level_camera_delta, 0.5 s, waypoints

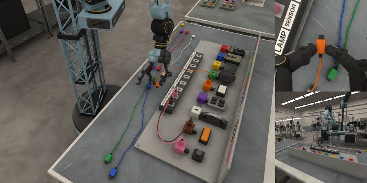R 103 711 821, -5 92 -38, -99 1 16, 15, tips 0 -21 175, 30 96 176, 0 17 177, -30 97 176. Base. Camera 773, 0 69 72, 100 0 0

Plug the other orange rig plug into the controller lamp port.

R503471509501551504485t500509497i500499500m500486495r500497501 B500500500
